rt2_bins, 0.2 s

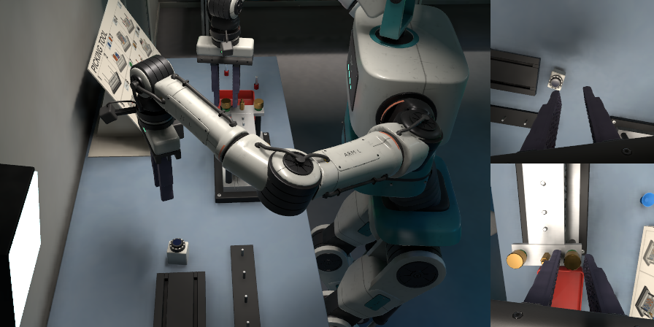R 432 -78 148, 0 0 -100, 100 0 0, 34. L 519 280 180, 0 0 -100, 46 -89 0, 34. Base. Camera 301 1118 981, 5 -76 -65, -100 -8 2

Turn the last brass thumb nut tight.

0 128 128 128 128 128 172 187 128 128 128 128 128 128 188 128 128 128
